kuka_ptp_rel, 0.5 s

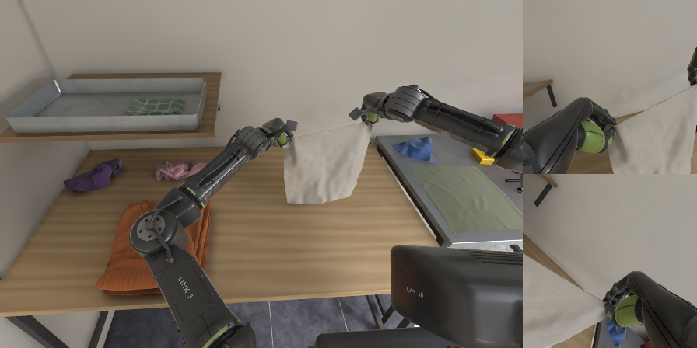R joints 128 22 -114 72 74 -59 51, 679 -145 356, 37 -19 -91, 93 6 37, 0, tips 15 48 121, 22 56 125, 4 53 124, -12 50 122, -27 52 109. L joints 98 38 -82 82 72 -40 60, 671 92 296, 30 -58 -76, -94 -2 -35, 0, tips 17 -48 121, 25 -55 126, 4 -53 124, -13 -49 122, -28 -51 109. Torso joints 334. Base. Camera -46 231 777, 76 -6 -65, -6 -100 1

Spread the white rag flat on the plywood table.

R: PTP_REL {A1 -8.38, A2 4.47, A3 3.20, A4 -3.05, A5 -0.96, A6 13.58, A7 -0.28}
R: SET_ring({ring_x 0.0, ring_y -0.9, ring_z 0.0})
R: SET_little({little_x -0.1, little_y -1.0, little_z 0.0})
L: PTP_REL {A1 0.65, A2 -6.33, A3 1.88, A4 -14.91, A5 8.99, A6 0.81, A7 -21.39}
